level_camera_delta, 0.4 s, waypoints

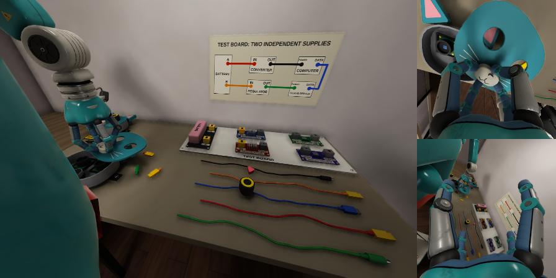R 230 -144 -21, -68 18 71, 74 11 67, 126, tips 0 -73 123, 72 0 123, 0 72 123, -72 0 123. L -280 208 312, -1 100 0, 59 1 80, 25, tips 0 20 123, 27 0 122, 0 -18 122, -28 0 122. Base. Head 46 31. Camera 309, 0 52 85, 100 0 0

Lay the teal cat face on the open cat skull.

R500500500500500500500 L422505466500455500485t500476486i469502483m500530480r533502483 E501500
